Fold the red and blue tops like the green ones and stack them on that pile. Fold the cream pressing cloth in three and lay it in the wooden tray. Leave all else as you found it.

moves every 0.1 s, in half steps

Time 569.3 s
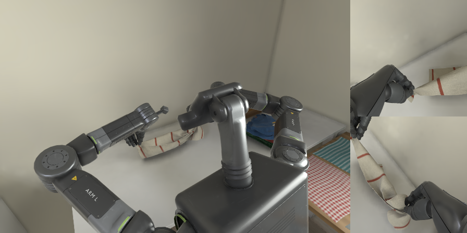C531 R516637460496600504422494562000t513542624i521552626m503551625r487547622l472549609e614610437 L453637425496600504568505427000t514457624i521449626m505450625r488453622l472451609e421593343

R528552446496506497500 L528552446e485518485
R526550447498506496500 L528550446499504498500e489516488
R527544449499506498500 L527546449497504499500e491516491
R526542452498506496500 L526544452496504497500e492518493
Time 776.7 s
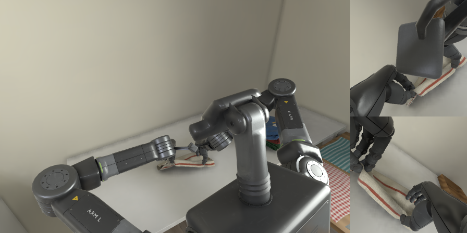C531 R522660422498600506470493595040t515519624i521574625m504574625r488572621l472575609e598586427 L489650411500598518499518402000t516463625i523450626m508450626r488453622l473452609e425599331

R499500498t500501500
R496500497500498500500
R493502495
R490500494498498501500
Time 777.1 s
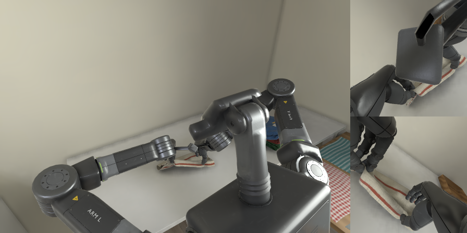C531 R521661422498600506469493595039t515520624i521573625m504573625r487574621l472576609e597587427 L489650411500598518499518402000t516463625i523450626m508450626r488453622l473452609e425599331

R489502492497496499500
R489502492
R489502492499496498500
R490502494
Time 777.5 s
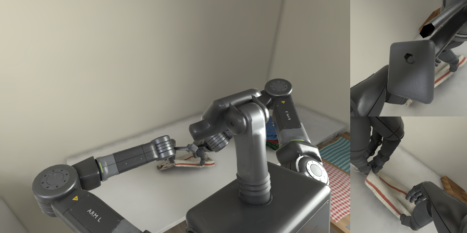C531 R519662421498600505467495594039t515520624i521573625m504573625r487574621l472576609e595587427 L489650411500598518499518402000t516463625i523450626m508450626r488453622l473452609e425599331

R490504494498496501500
R492506493
R492504493
R494504494499498498500
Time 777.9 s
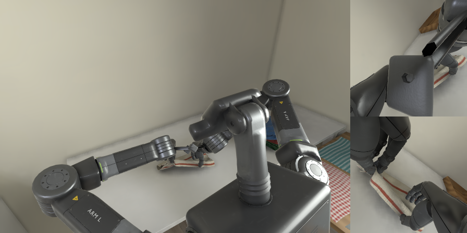C531 R517663420498600504466495594039t515520624i521573625m504573625r487574621l472576609e594588428 L489650411500598518498518402000t516463625i523450626m508450626r488453622l473452609e425599331

R494504494
R495506496500498500500
R495504496500498500500
R496504497
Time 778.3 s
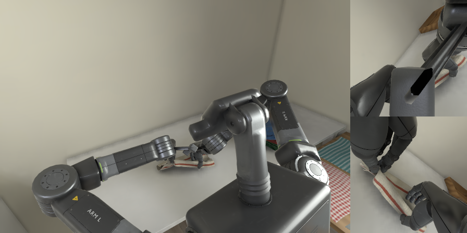C531 R516664420499600503464496593039t515520624i521573625m504573625r487574621l472576609e592588428 L489650411500598518498518402000t516463625i523450626m508450626r488453622l473452609e425599331

hold
hold
hold
R501498497498500501500
R501500497
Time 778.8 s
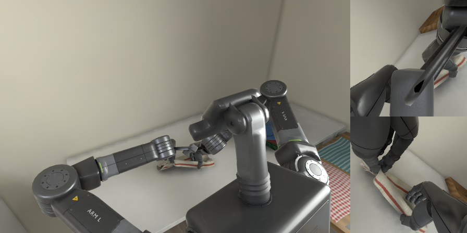C531 R516665419498600503464497593039t515520624i521573625m504573625r487574621l472576609e592589428 L489650411500598518498518402000t516463625i523450626m508450626r488453622l473452609e425599331

R498502496497498499500
R498504496
Re495496498
hold
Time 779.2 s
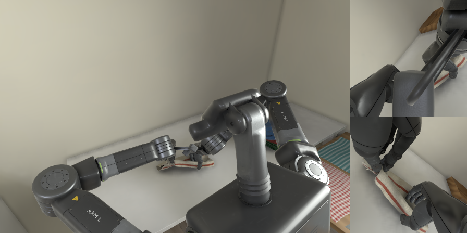C531 R516666419499600502463498593039t515520624i521573625m504573625r487574621l472576609e591589429 L489650411500598518499518402000t516463625i523450626m508450626r488453622l473452609e425599331

hold
hold
hold
R500500500
R500502500
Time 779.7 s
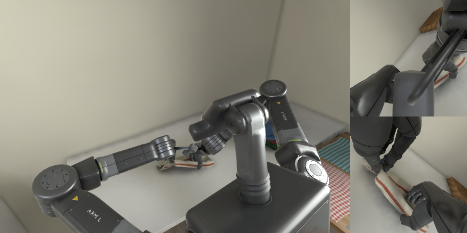C531 R516666419499600502463498593039t515520624i521573625m504573625r487574621l472576609e591588428 L489650411500598518498518402000t516463625i523450626m508450626r488453622l473452609e425599331

R502504499
R501504497
hold
R501502497
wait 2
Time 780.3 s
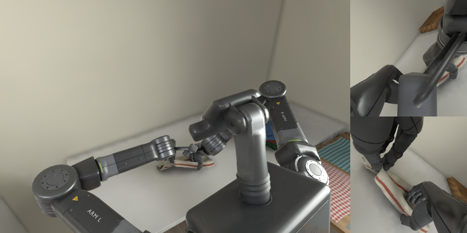C531 R516666419499600502463498593038t515520624i521573625m504573625r487574621l472576609e591589429 L489650411500598518499518402000t516463625i523450626m508450626r488453622l473452609e425599331

Rt500504500i500495500m500495500r500496500l500494500
R500502500
Ri500495500m500495500r500496500l500494500
Rt500504500i500495500m500495500r500496500l500495500
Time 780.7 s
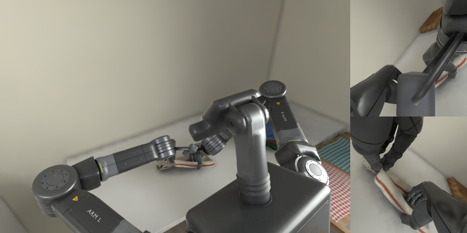C531 R516666420499600502463498593031t515522624i521568625m504568625r487569621l472570609e591589429 L489650411500598518499518402000t516463625i523450626m508450626r488453622l473452609e425599331

R501500497i500495500m500495500r500496500l500495500
Rt500504500i500495500m500495500r500496500l500495500
Rt500504500i500495500m500495500r500496500l500495500
R501502497t500504500i500495500m500495500r500496500l500495500
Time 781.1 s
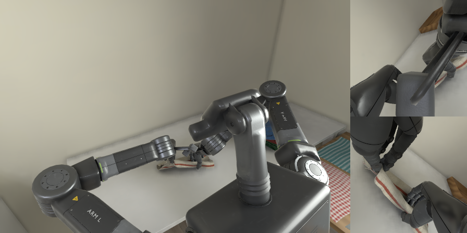C531 R516666420499600502463498593021t515526624i521562625m504562625r487564621l472563609e591589429 L489650411500598518499518402000t516463625i523450626m508450626r488453622l473452609e425599331

Rt500504500i500495500m500495500r500496500l501495500
Rt500505500i500495500m500495500r500496500l501495500
Rt500505500i500495500m500495500r500496500l500495500
Rt500505500i500494500m500495500r500496500l500496500
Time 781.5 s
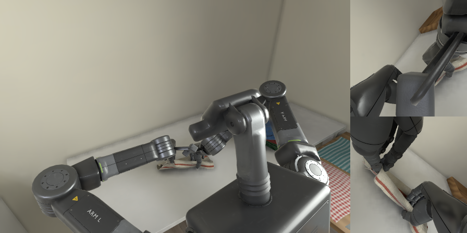C531 R516666420499600502463497593010t515531624i521557626m504556625r487559621l472557609e591589429 L489650411500598518498518402000t516463625i523450626m508450626r488453622l473452609e425599331

R501500497t500505500i500494500m500495500r500496500l500495500
Rt500505500i500494500m500495500r500496500l500495500
R501502497t500506500i500494499m500495500r500496500l500495500
Rt500506500i500494498m500495500r500495500l500496500
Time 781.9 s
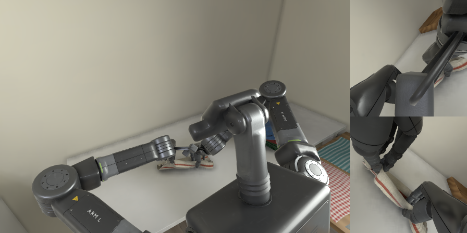C531 R516666420499600502463498593002t515534625i521551626m504551626r487554621l472551609e591589429 L489650411500598518499518402000t516463625i523450626m508450626r488453622l473452609e425599331

Rt500504499i500496499m500497500r500495500
Rt501517494i499490496m500496498r500493500
R502502499t503531487i498483493m501492496
Rt505540480i497478489m501490494
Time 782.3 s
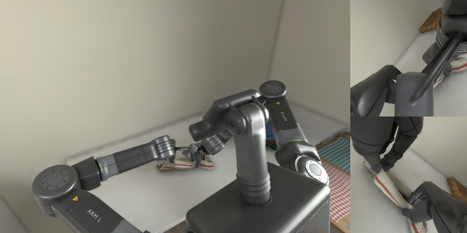C531 R516666419499600502463498593000t515535625i521550626m504549625r487548622l472549609e591589429 L489650411500598518499518402000t516463625i523450626m508450626r488453622l473452609e425599331

hold
hold
R501500502
R499502503
R499502503
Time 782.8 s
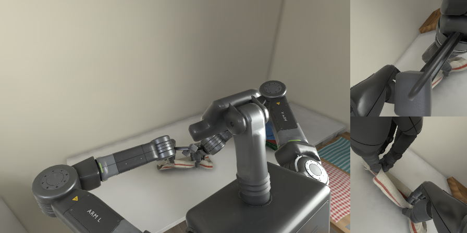C531 R515666420499600502463498593000t515535625i522550626m503550625r487547621l472549609e591589429 L489650411500598518499518402000t516462625i523450626m508450626r488453622l473452609e425599331

R499502503
hold
R499502503
R499502503
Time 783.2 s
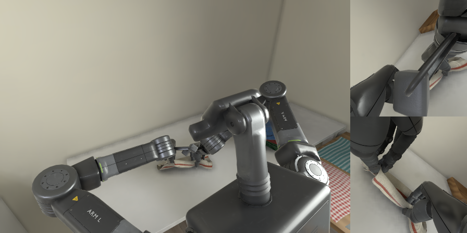C531 R515666421499600502463498593000t515535625i522550626m503550625r487547621l472549609e591589429 L489650411500598518498518402000t516462625i523450626m508450626r488453622l473452609e425599331

R500502504
R499500503
R499502503
hold
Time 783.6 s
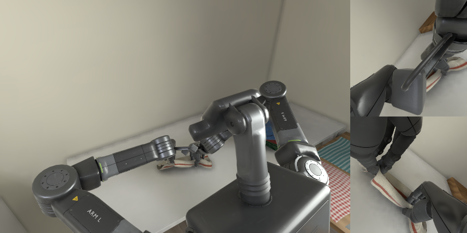C531 R515666421499600502463498593000t515535625i522550626m503550625r487547621l472549609e591589429 L489650411500598518499518402000t516462625i523450626m508450626r488453622l473452609e425599331

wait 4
R502500499
hold
R502502499
hold
hold
R503496501
R505490502503500501500 L499498498500502500500
R506484503505502502500
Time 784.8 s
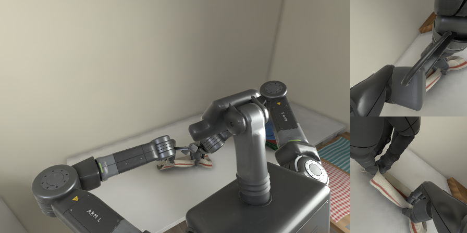C531 R515666422499600502463497593000t515536625i522550626m503550625r487547621l472549609e592589429 L489650411500598518498518402000t516462625i523450626m508450626r488453622l473452609e424599331

R506478503506502503500
R506476503508500502500 L500496500500502500500
R507474505507500501500
R506472506507502501500 L500496500500502500500
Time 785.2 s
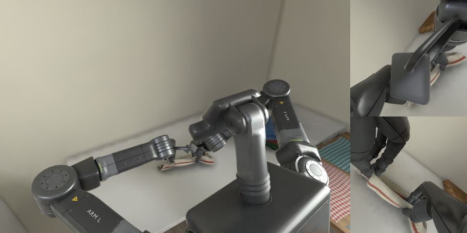C531 R516662423497600507464493593000t515536625i522550626m503550625r487547621l472549609e594588428 L489650411501598518497518402000t516462625i523450626m508450626r488453622l473452609e424599331

R504468507508502502500 L499496498503504501500
R503468505509502504500
R501468506509502504500e508484493 L499496498503504501500
R502470508508502502500e504480491 L500494500502504499500
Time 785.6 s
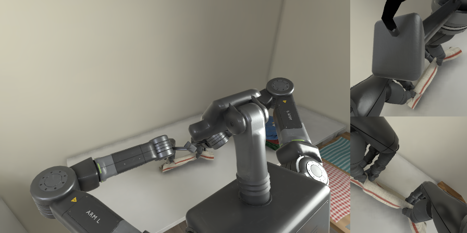C531 R517656425495599513466487593000t515536625i522550626m503550625r487547621l472549609e596585427 L489650411501598519495519402000t516462625i523450626m508450626r488453622l473452609e424599330

R500470509508502502500e502484492 L498494501502504499500
R499474507506502503500 L497494499502504499500
R498476505505502502500 L499494498
R498480505505502502500 L499494498503502501500
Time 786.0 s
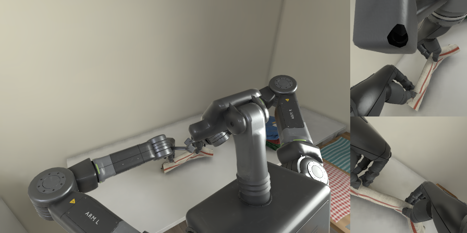C531 R517651427494598517467482593000t516536625i522550626m503550625r487547621l472549609e597583425 L489649412502598520492520402000t516462625i523450626m508450626r488453622l473452609e423600329

R497482504505502502500 L500494500503502501500
R499488503
hold
hold
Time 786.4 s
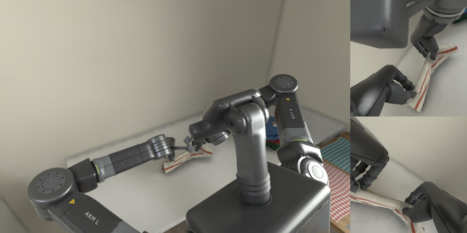C531 R516649428493598519468480593000t516536625i522551626m503550625r487547621l472549609e597582425 L489648412502598521492521403000t516462625i523450626m508450626r488453622l473452609e423600329

hold
hold
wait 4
R500486500 L499488498
R498474501 L498476501
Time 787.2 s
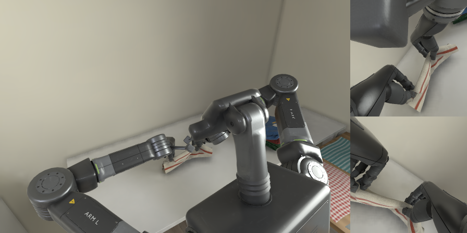C531 R516648428493598519468480593000t516536625i522551626m503550625r487547621l472549609e597582425 L488647412502598521492521403000t516462625i523450626m508450626r488453622l473452609e423599329

R497466504503500501500 L497468504502502499500
R496466505 L496466505
R495464507503500501500 L494466506e501482493
R493462508 L493464508503500501500e504476495
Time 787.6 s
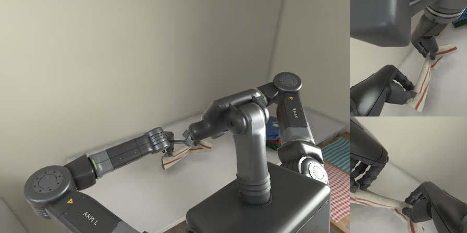C531 R515641429493598520468478592000t516536625i522551626m503550625r487547621l472549609e599579424 L487641414502598521491521403000t516462625i523450626m508450626r488453622l473452609e423597328

R492460511503500501500 L493462513503502501500e506480499
R492458514 L492462515
R488456520504500503500 L488458520504504498500
R486458524e500486491 L485458522504504500500
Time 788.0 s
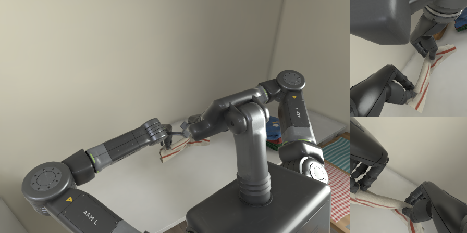C531 R513634433492597522468477592000t516536625i522551626m503550625r487547621l472549609e600577422 L486634417503597523489523403000t516462625i523450626m508450626r488453622l473452609e424593328

R482456530505502502500 L481456528504504500500
R480456534 L480456534504504500500
R479460537505502502500 L477458537504504500500
R478462539 L476462540504504500500
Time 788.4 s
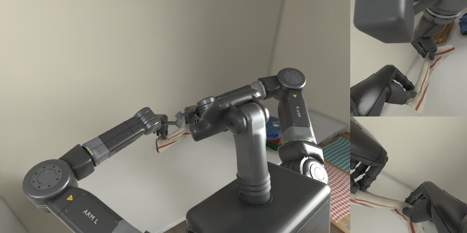C531 R509626440492597525470474592000t516536625i522551626m503550625r487547621l472549609e599575421 L481626425503597525487526404000t516462625i523450626m508450626r488453622l473452609e425592328

R478464539505500502500 L478464539506502499500
R478468539505500502500 L477468537506502499500e509496513
R480474534505500502500 L478472535506502499500
R480476534505500502500 L479476532506500499500
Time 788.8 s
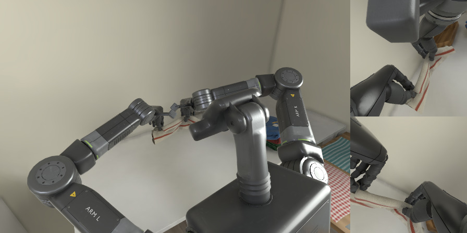C531 R505620448491596527470471591000t516536625i522551626m503550625r487547621l472549609e596574421 L477620432505596529485529405000t516462625i523450626m508450626r488453622l473452609e427591330

R481478533506500503500 L480480531506500499500
R482480530e486496499 L482482530504500500500
R485484526505500502500 L483484527504500500500
R486486524505500502500 L486486524504500500500
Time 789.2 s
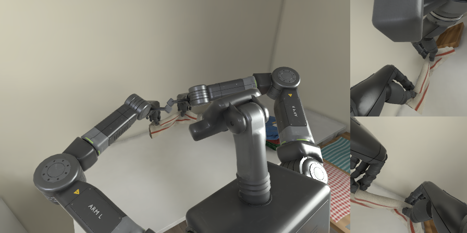C531 R502618454490595530470468590000t516536625i522551626m503550625r487547621l472549609e594573421 L474618438505595531486531406000t516462625i523450626m508450626r488453622l473452609e428592333

R486488524505500502500 L485488522506500499500
R487488523 L486490521
L492494514
R497494504
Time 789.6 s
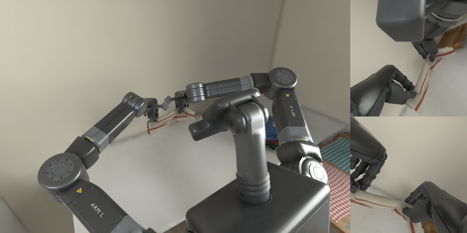C531 R499616458490594532470466589000t516536625i522551626m503550625r487547621l472549609e592574421 L471616443506594533486534407000t516462625i523450626m508450626r488453622l473452609e429593335

L501496497
hold
R501498497 L498496496501500502500
L499498498
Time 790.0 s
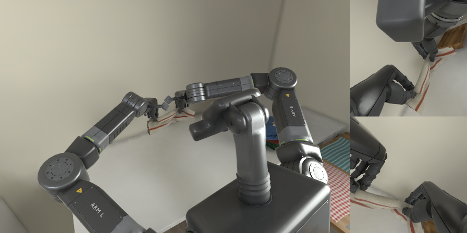C531 R499616458490594532470466589000t516536625i522551626m503550625r487547621l472549609e592574421 L471616443505594534486534407000t516462625i523450626m508450626r488453622l473452609e429593335

hold
hold
hold
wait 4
B500500498
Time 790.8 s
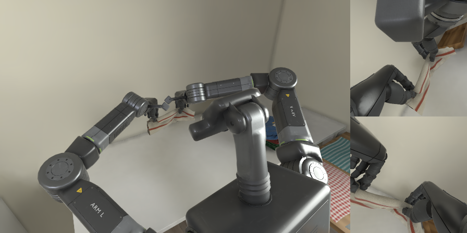C531 R499616458490594532470466589000t516536625i522551626m503550625r487547621l472549609e592574422 L471616443505594534486534407000t516462625i523450626m508450626r488453622l473452609e429593335

B503499490
B506497477
B510495462
B513494449
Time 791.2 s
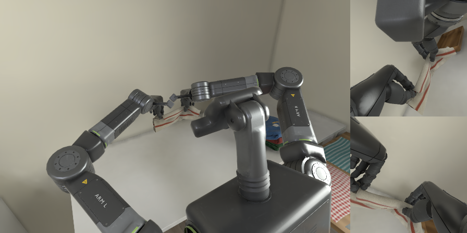C531 R508616463492594533476466591000t516536625i522551626m503550625r487547621l472549609e599574421 L480616450507594533480534408000t516462625i523450626m508450626r488453622l473452609e431593345

R503498501501500502500 B517493439
B518491432
B519490427
B519490426
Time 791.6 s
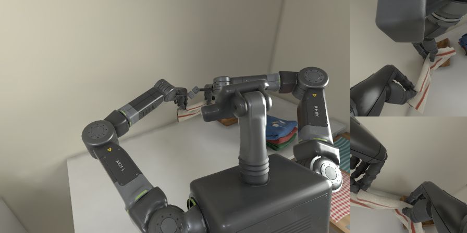C531 R535616476497594534492466594000t516536625i522551626m503550625r487547621l472549609e620574418 L505616467513594531465534413000t516462625i523450626m508450626r488453622l473452609e441593377

B519491428
B517492434
B515493441
B513494452
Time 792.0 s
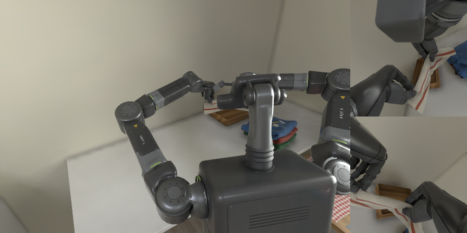C531 R571616484504594534511466593000t516536625i522551626m503550625r487547621l472549609e641574410 L540616482519594528447534422000t516462625i523450626m508450626r488453622l473452609e457593405

B509496465
B505498480
hold
hold
